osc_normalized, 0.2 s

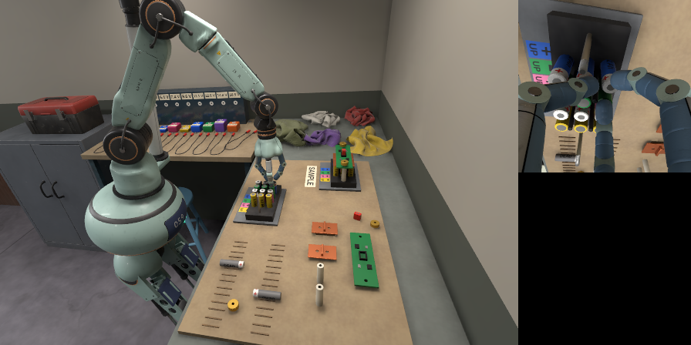R 395 101 949, 4 -7 -100, 92 -38 6, 19, tips 0 -15 144, 17 5 145, -18 10 146. Base. Camera 570 -714 1455, -22 84 -50, 97 20 -9

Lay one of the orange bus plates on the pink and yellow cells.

[0.000, 0.000, 0.028, 0.000, 0.000, 0.000, 0.68, 0.000, 0.003, 0.003, -0.023, 0.005, 0.000, 0.011, -0.004, 0.000, 0.000, 0.000, 0.000]
